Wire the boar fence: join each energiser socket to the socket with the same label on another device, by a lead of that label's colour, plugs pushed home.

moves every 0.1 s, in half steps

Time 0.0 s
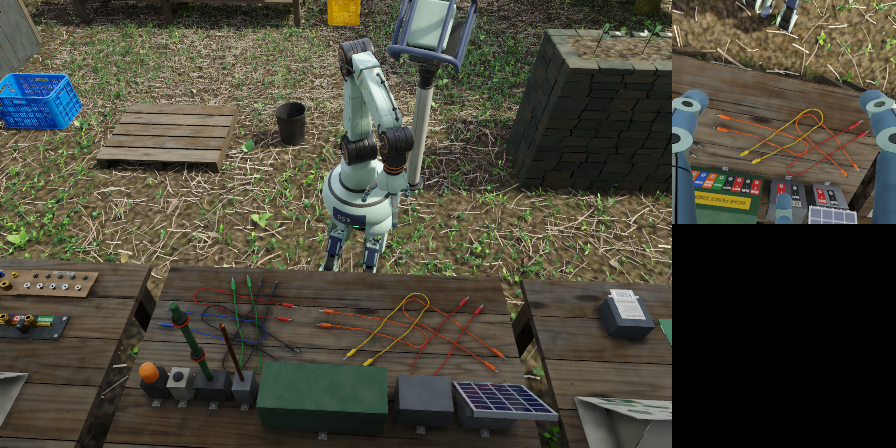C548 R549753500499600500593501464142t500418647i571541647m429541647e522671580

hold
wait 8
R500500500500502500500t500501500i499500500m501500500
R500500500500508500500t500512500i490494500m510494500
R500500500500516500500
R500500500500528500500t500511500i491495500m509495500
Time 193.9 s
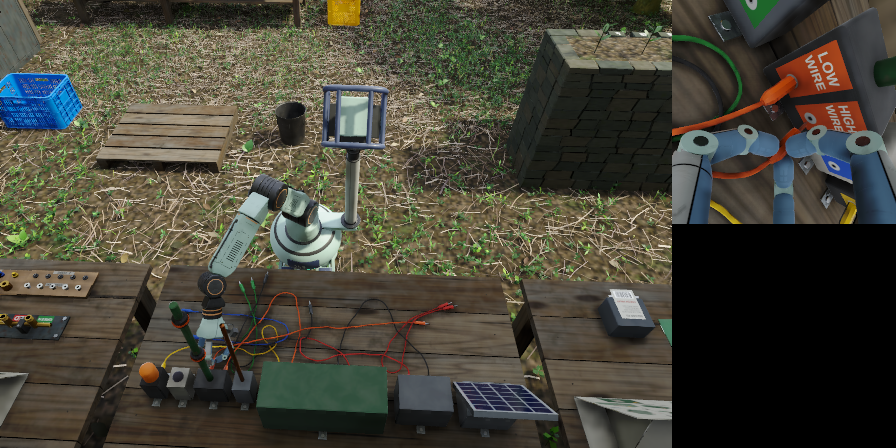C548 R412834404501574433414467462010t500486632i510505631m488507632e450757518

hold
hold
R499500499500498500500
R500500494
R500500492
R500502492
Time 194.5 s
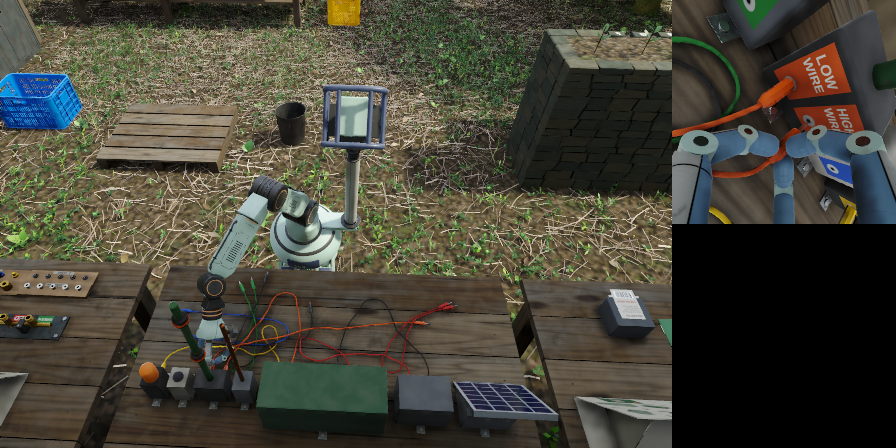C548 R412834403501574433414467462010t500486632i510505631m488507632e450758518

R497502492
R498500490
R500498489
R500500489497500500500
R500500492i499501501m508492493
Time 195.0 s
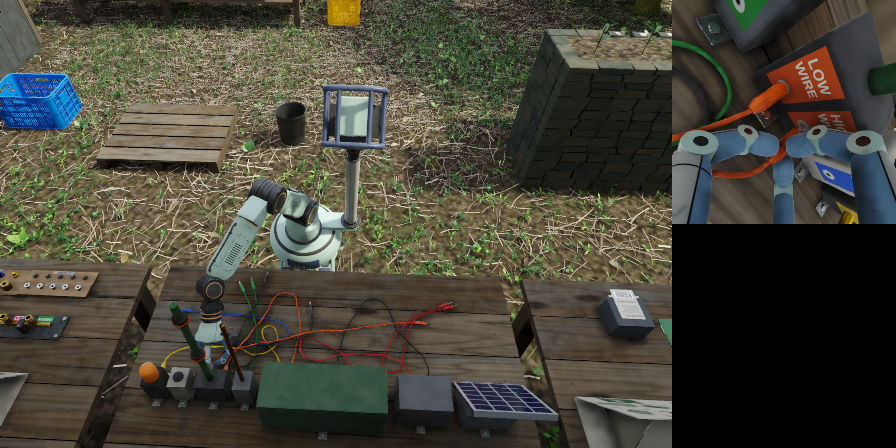C548 R412834401501574433414466462010t500486632i510505632m488506632e449759516

R500500494t500507495i498500500m509492492
Rt500508495i496499499m510491491
Ri496498498
Rt500507495i498499499m508492492
Rt500505496i500500501m507493493
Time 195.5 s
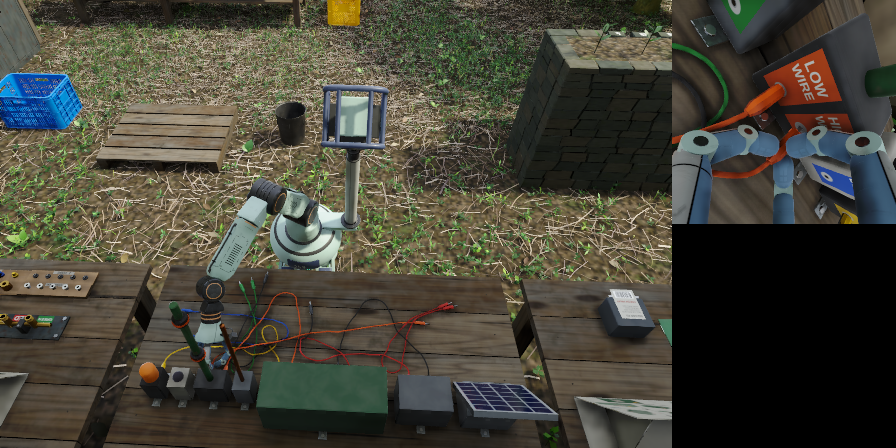C548 R412834400501573432414466462009t500486632i509505631m488506632e449760516

Ri500500501m507493494
Rt500506496m508493493
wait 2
R500502497t500503498m504496497
Rt500499500m500499500
R500502503497500500500t500498500i502501500m498501500
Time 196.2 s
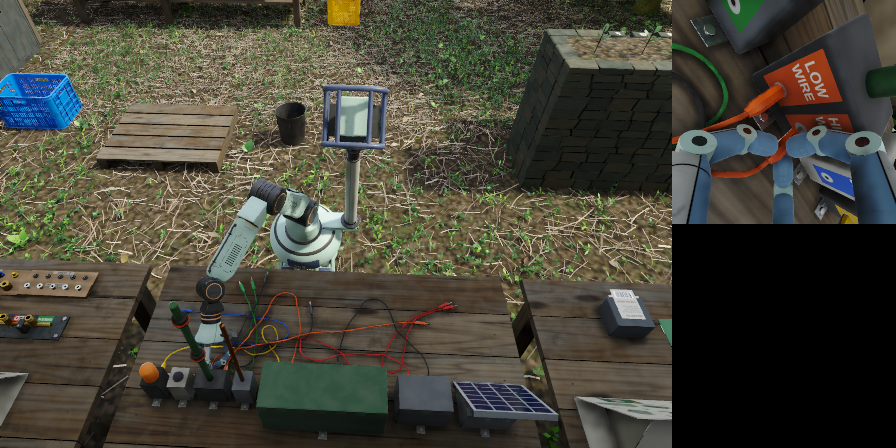C548 R412835400501573432414466462011t500485632i510505632m488506632e449760516

R502502510492502500500t500497500i503502500m498502500
R502502518480504501500
R501504525475506501500t500499500i503502500
R500506524477506501500
R499504518485506502500t500505500i496498500m504498500
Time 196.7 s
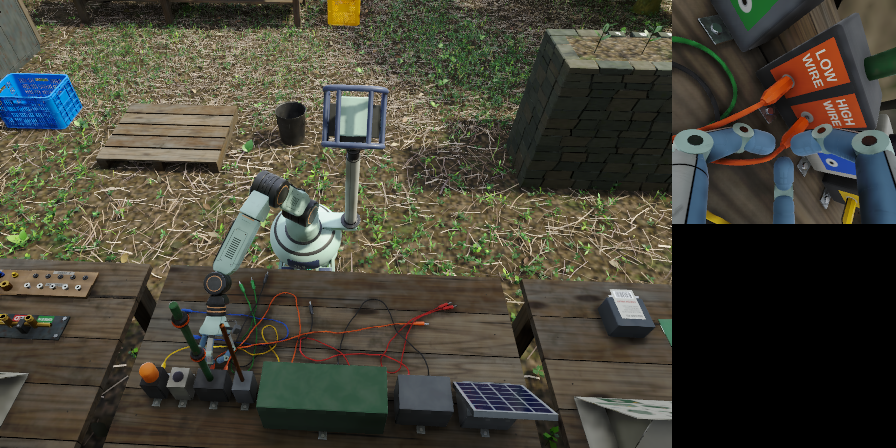C548 R412835405498560420413460472016t500483632i513508632m486508632e451756521

R499502510i496498500
R500500503497500500500t500505500m504498500
Rt500505500i496498500m504498500
Rt500504500i496498500m504498500
R500500497t500504500i496498500m504498500
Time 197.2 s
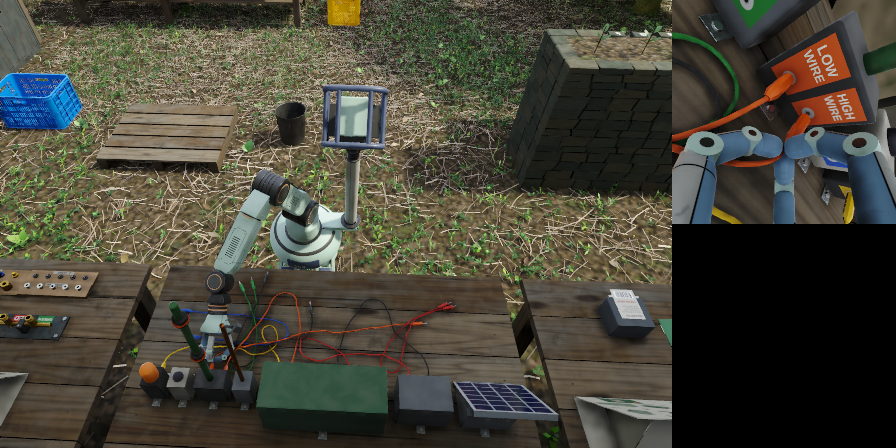C548 R412835406497558419412459474003t500490633i507505632m491505633e452755522

Rt500505500i496497500m504497500
R500500494t500505500i496497500m505497500
R500500492t500500499i495497500m501500500
R498500487t500499499i494497499
R498498482t500502498i498499498m503499498
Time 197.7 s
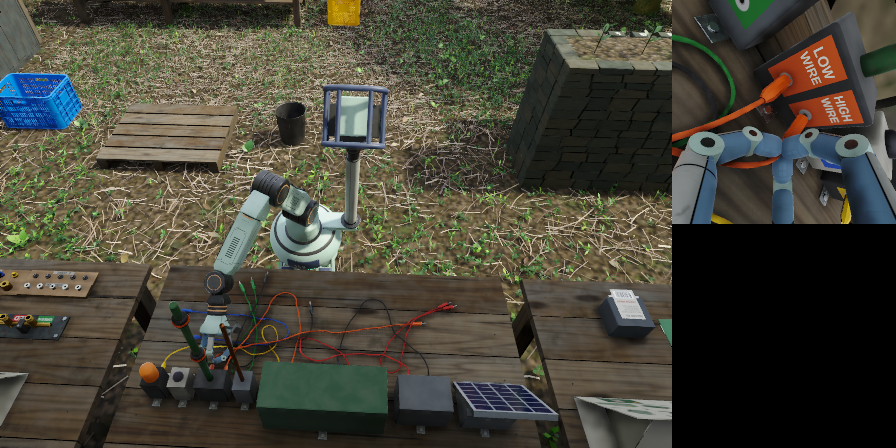C548 R412835404497558419413459474000t500490633i504502633m491503633e452755521

R499500477t500508496i493496494m510496494
R499502475t500513492i488494488m517493488
R499502475t500515490i486492486m519492485
R499504472t500512493i489493490m516494490
R498504479t500509496i492495494m512495494
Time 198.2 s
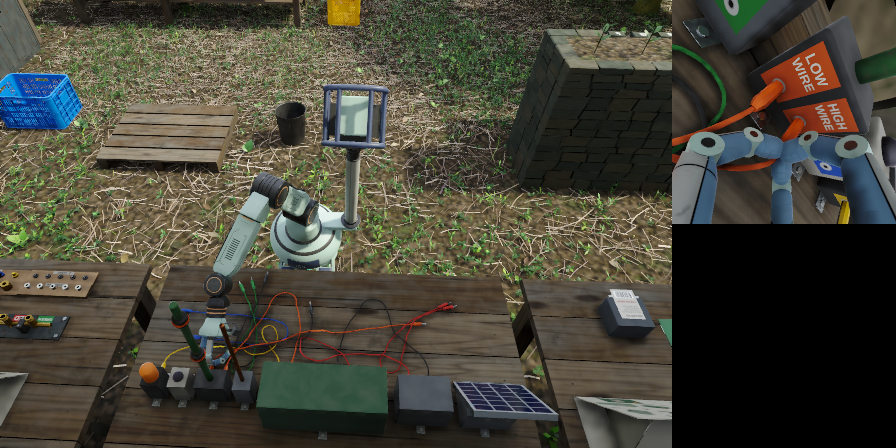C548 R412834402497559419413459474000t500491632i502502631m491502631e451756519

Rt500507498i496497497m509498497
R498506479t500506499i497498499m508499498
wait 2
R498506485t500503499i501500500m505500499
R498506490t500497500i507503501m499504500
R500506494t500494501i511505502m496506501
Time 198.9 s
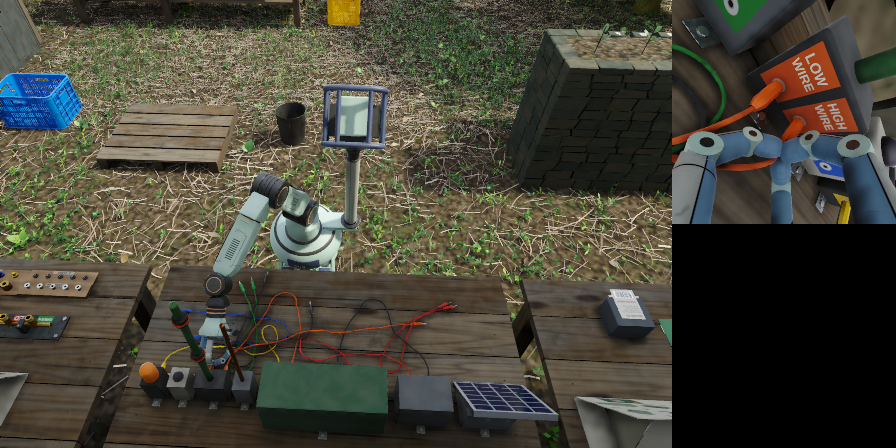C548 R412834402497559419413459474002t500489632i504503630m490503631e451756520

R500502497
R499496501t500492501i511506502m494506501
R502488507t500495500
R508482512500498500500t500494500i506504500m494503500
R518476519503492500500
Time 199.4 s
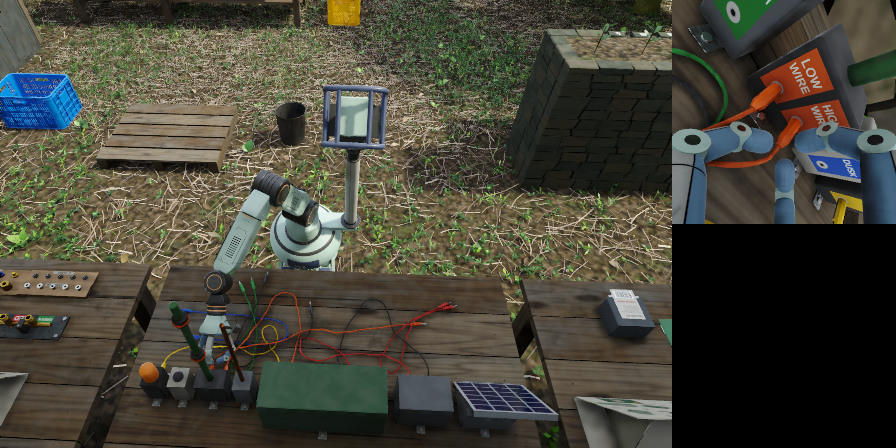C548 R413832404498559419413459472024t500480633i517510633m483510632e452755521

R535472527504482501500
R555470529506470500500
R579468529508458500500
R597470530510452501500
R610474531510450501500
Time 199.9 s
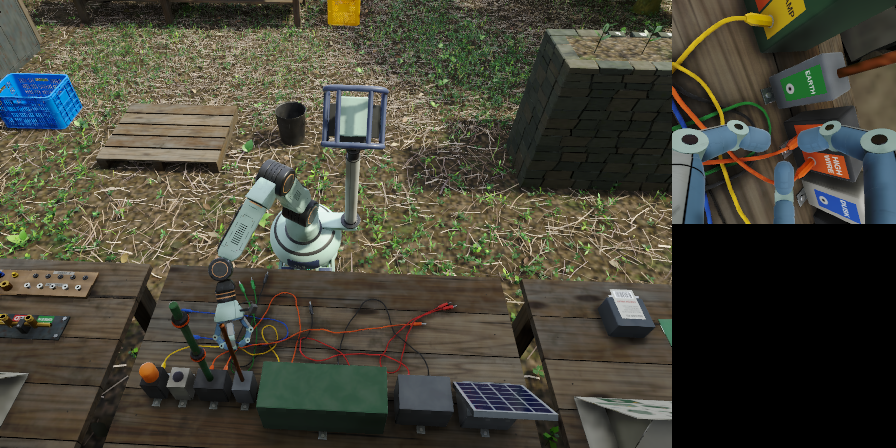C548 R433824413524564427428461443027t500478633i519511633m481511632e456750529

R617478529509452502500
R620482526509454502500
R623486526509456502500
R624488525507458504500
R624490522507460504500
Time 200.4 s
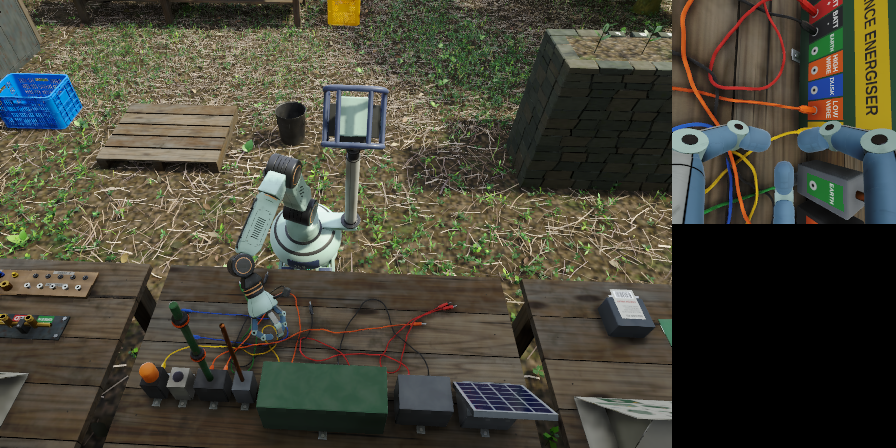C548 R466819422547570446458464417027t500478633i519511633m481511633e462747533

R624494522507462504500
R627496522504462504500
R625498521504462504500
R625500521504464504500
R624504519504464504500
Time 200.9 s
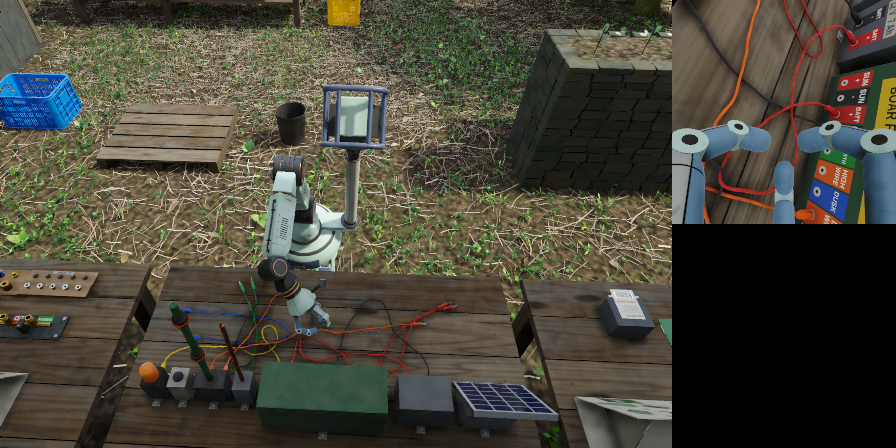C548 R500819430558574467491466406027t500478633i519511633m481511632e467746534

R625506521504464504500
R624508519503464506500
R625510521503462506500
R625512521503462506500
R624514519503462506500
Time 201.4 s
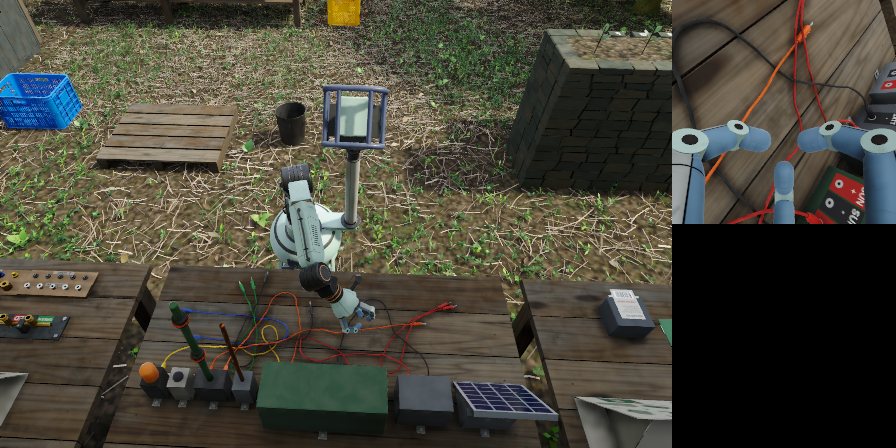C548 R534822437561579490525469408027t500478633i519511633m481511633e473750526

R624518519500460506500
R624524519500458506500
R621526519499456507500
R618530519499454507500
R608532518499454507500
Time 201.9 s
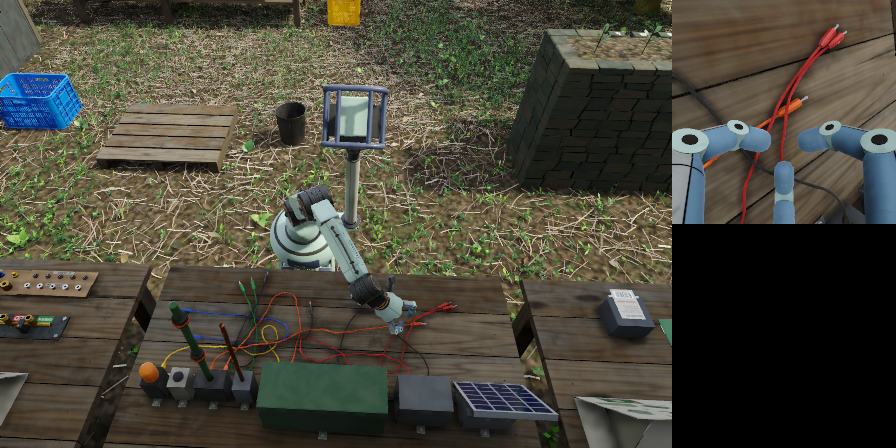C548 R567829444553584514562472427027t500478633i519511633m481511632e489763512

R593534518499458507500
R574534514499468504500
R557532512499476501500
R536526508499486501500
R521520506499494501500
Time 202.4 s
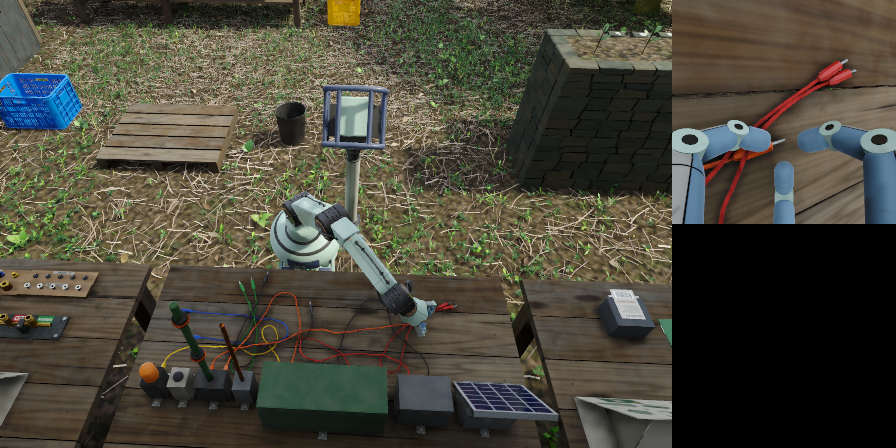C548 R582837448545586525579475444027t500478633i519511633m481511632e504778504

R509510502
R503504500
hold
hold
R507500510t500502500i499499500
R516500521500502500500t500504498i497498498m503498498
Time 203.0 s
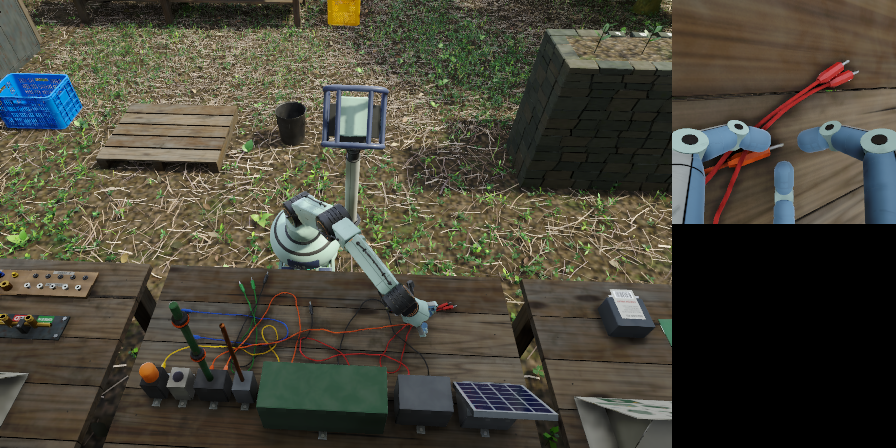C548 R583838449545586525579474445027t500479633i519511633m481511632e505778504

R522502529t500501500i500499500m500499500
R524504530501504499500i499500500m501499500
R525506532501504499500i500500501m500500501
R524512527500504500500
R516516518
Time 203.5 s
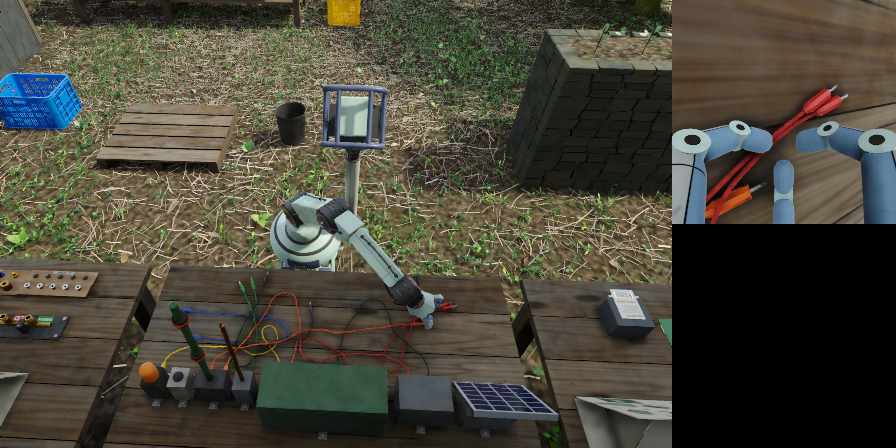C548 R590839457546586523577474442024t500480633i517510633m482510632e506773508

R509516511t500505500i496497500m504498500
R502516504
R500514500t500505500i495497500m504498500
R500510500t500505500i495498500m504498500
R501510499t500504500i495498500m504498500
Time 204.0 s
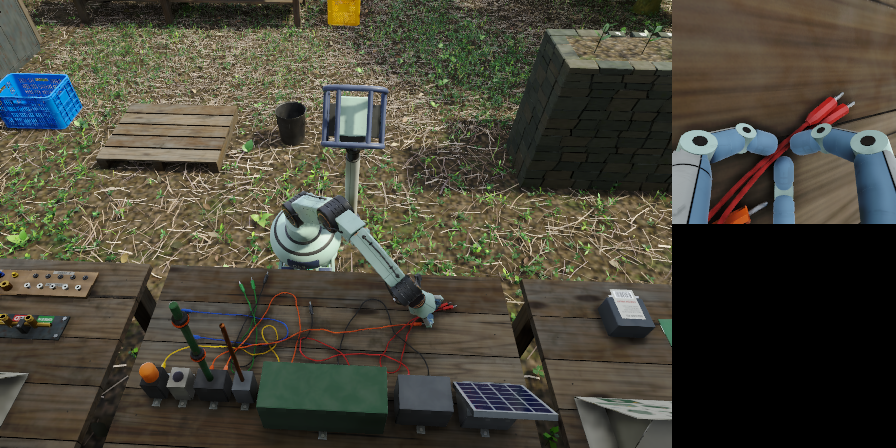C548 R591842459546586523577474442014t500485633i512507633m487508633e506773509

Rt500504500i495497500m504498500
Rt500504500i495497500m504497500
R501508499t500504500i495497500m504497500
Rt500505500i495497500m504497500
Rt500505500i495497499m500499500
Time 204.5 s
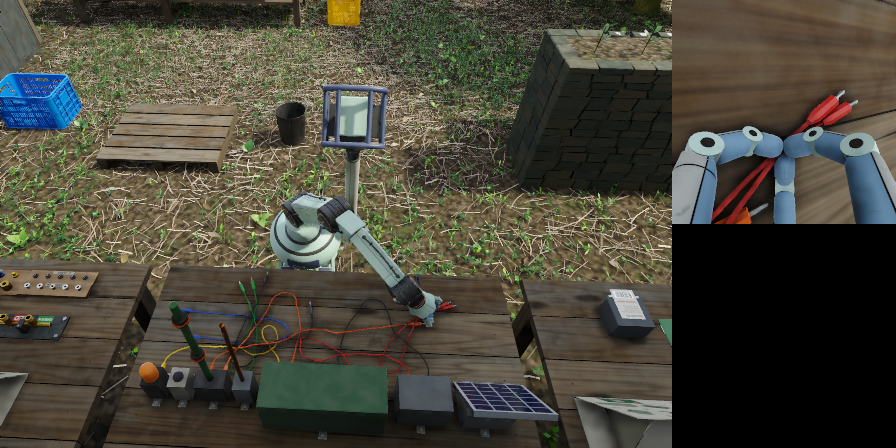C548 R591843459546586523577474442004t500490633i507504634m491506633e506773509

Rt500500499i494496498
Rt500502498i495497496m503497498
R503506500t500505497i492495494m506495496
R500502500t500507496i490494491m509494494
R500494500t500508495i489494490m510493493
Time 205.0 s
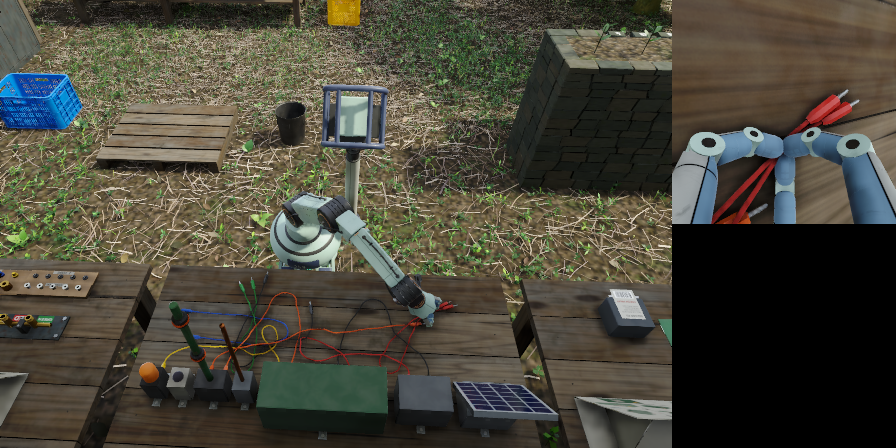C548 R591843459546586523577474442002t500491633i506503635m491506633e506773509

R501484501
R500474500t500506496i491495492m508494494
R500466500t500504498i494497495m506496497
R500462500i495497496m505496497
R500462500
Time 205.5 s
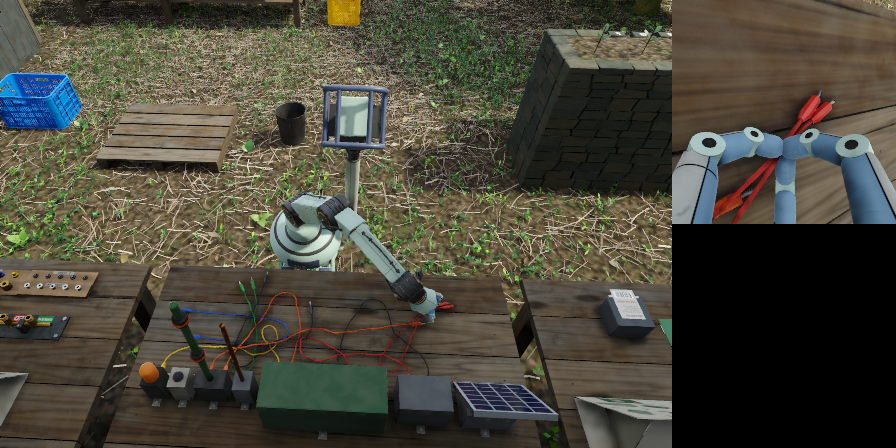C548 R591837459546586523577474442001t500491633i505503634m491506633e506772510

R500466500
R500476500
R500484500
R500492500
hold
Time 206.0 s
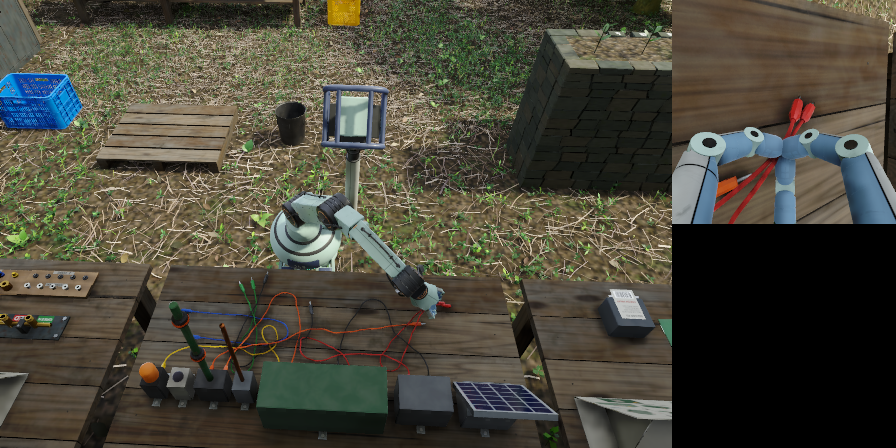C548 R591830459546586523577474442001t500491633i504502634m491506633e505772510

hold
hold
R512498492
R525496482
R537500472500502500500
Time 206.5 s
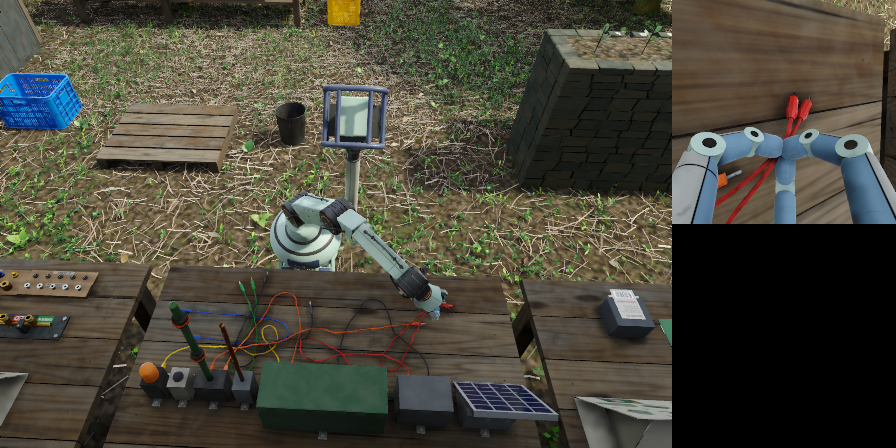C548 R594829456546586523577475442001t500491633i504502634m491506633e508775509

R545502466
R544510461
R534514466500502500500i495497496
R515510481t500505496i494497494m507495495e540612474
R504504496t500506496i493496494m508494494e514550491
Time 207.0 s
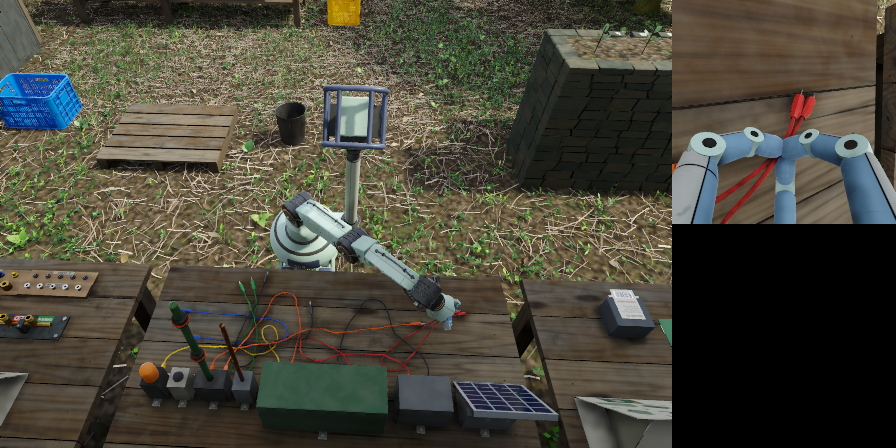C548 R603831449546586522576475440001t500491633i504502633m491506633e522803500

R499500499i493496493
Rt500507495i492495492m509493493
hold
hold
hold
Rt500506496i493496493m508494494
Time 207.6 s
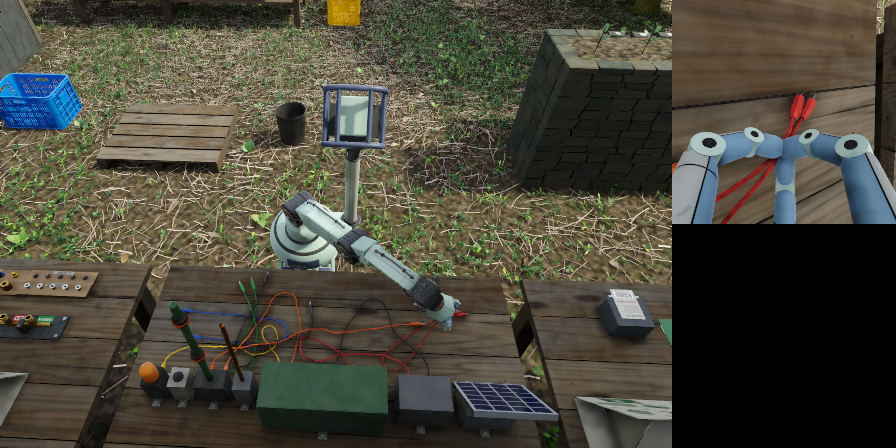C548 R603831449546586522576474440000t500491633i504502633m491506633e523804500

R500498500t500499498i501501497m501498497e493488502
R500494500501504499500t500491499i511506499m493503499e485458508
R497490500501506499500t500487500i515509500m490505500
R487486499500506500500t500488500m489505500
R476484497t500494501m493503501
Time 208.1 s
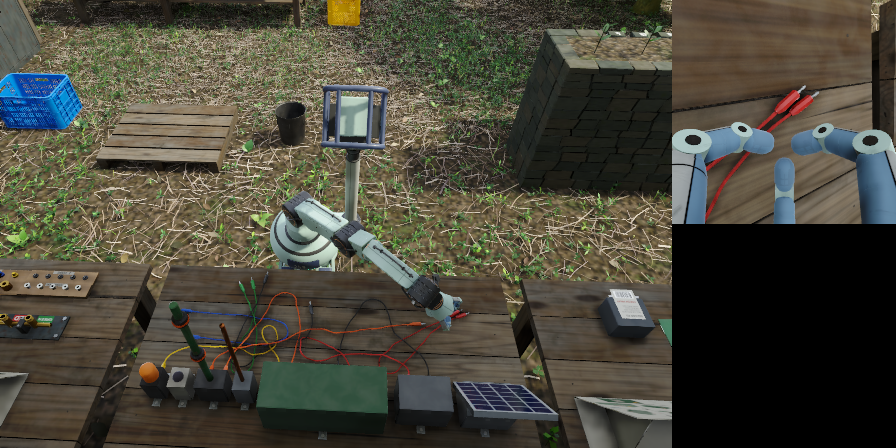C548 R602829449547585521574474438023t500480633i516509632m483510632e519795502

R452488493500508500500t500498500m497501500
R432494491500514500500
R420502492500518500500
R420512492499522501500
R422520493499524501500
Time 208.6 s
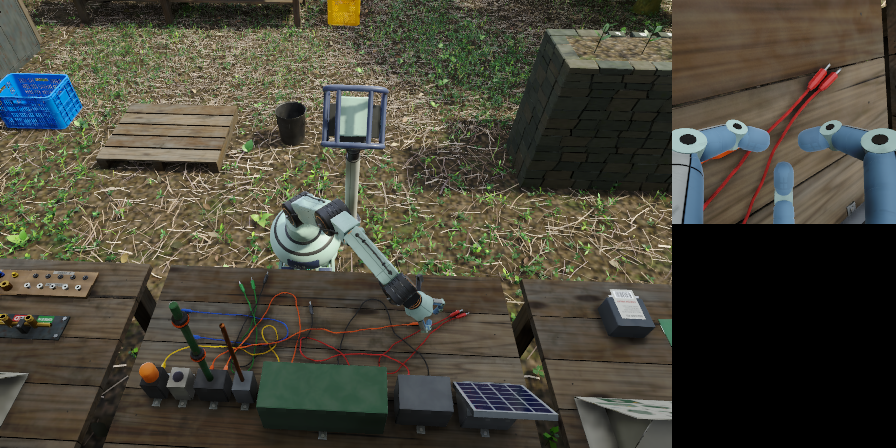C548 R586829446550585516566474430029t500478633i519511633m481511632e502773507

R423522495500522500500
R436524495501522501500
R452524496500520503500
R467522497499516501500
R480518498500510500500
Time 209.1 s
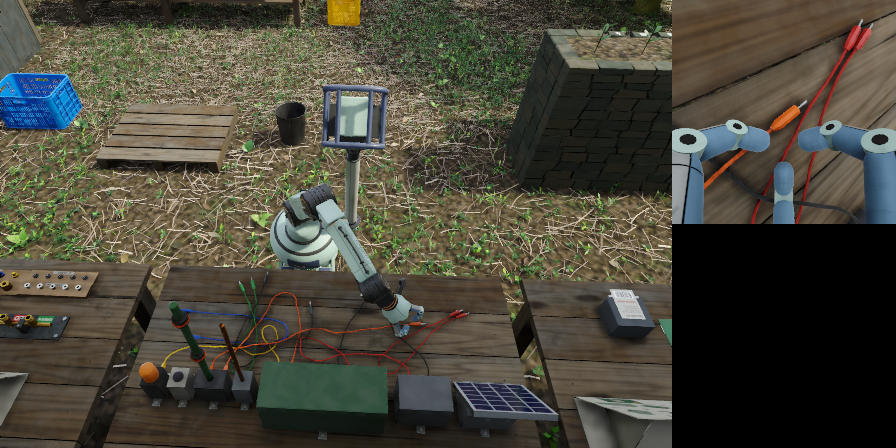C548 R570835444552585505551474418029t500478633i519511633m481511632e491762513

R491512498
R499504499
hold
hold
hold
R514502505t500504500i496498500m504498500
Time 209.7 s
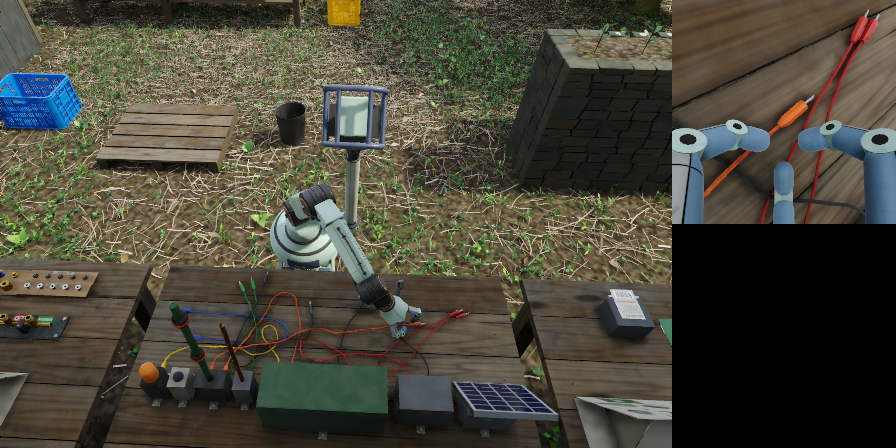C548 R568837444552585504549474417029t500478633i519511633m481511632e491762513

R527504509t500503499i497498498m503499499
R533508511500500503500t500504500i497498500m503498500
R533514511t500502499i498498498m502499499
R524518506t500501501i499499501m501499501
R514518502t500501499i497498499m503499499
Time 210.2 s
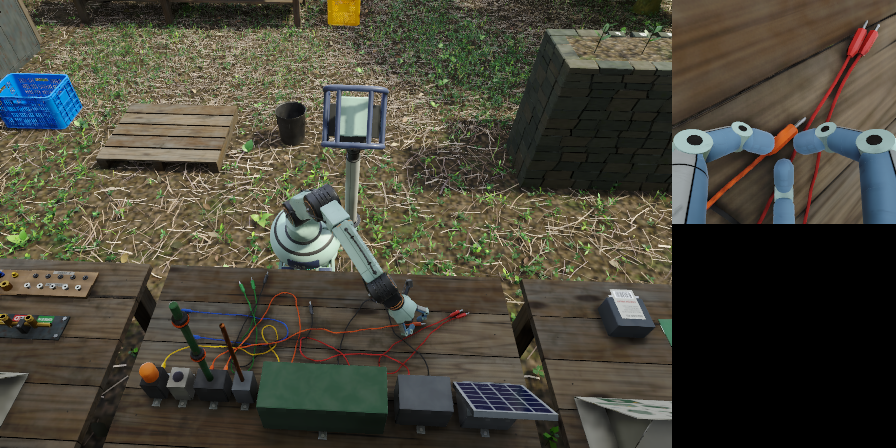C548 R575840446551586504549475417020t500482632i516509632m484509632e495764513

R504518501t500499501i500501501m500500501
R500518500t500502499i497499498m503498498
R500516500t500504501i497498501m503498501
R500512500
R500514500t500504501i497498501m503498501
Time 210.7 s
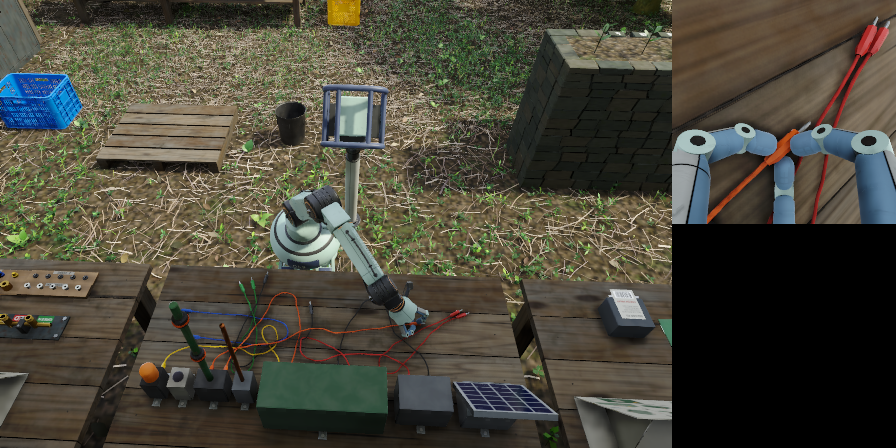C548 R576843447551586504549475417014t500485632i513508632m487508633e495765512

R501516499t500499500i499500500m500500499
Rt500502498i496498498m503498497
Rm504497497
Ri495497498
R501512499t500502499
R501504499
R501494499
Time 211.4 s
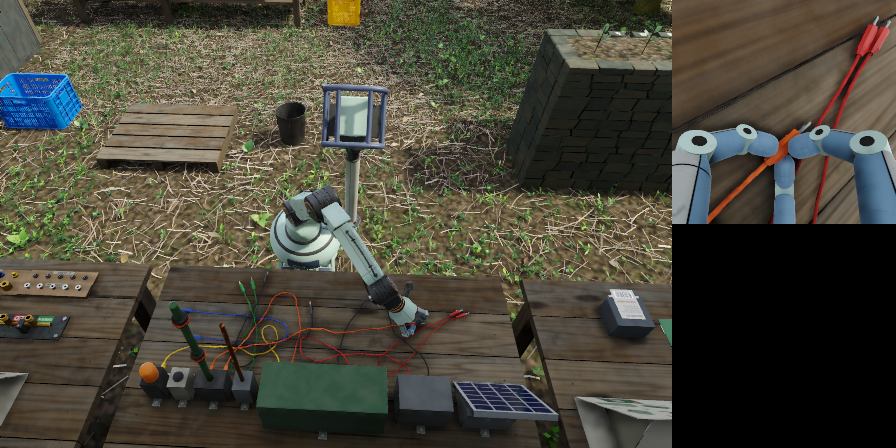C548 R576843447551586504549475416011t500485632i511506630m488507632e495765512

R501484499
R500476500t500503499m504497497
R500468500t500504498m505496496
R500464500i499499500
R500464500
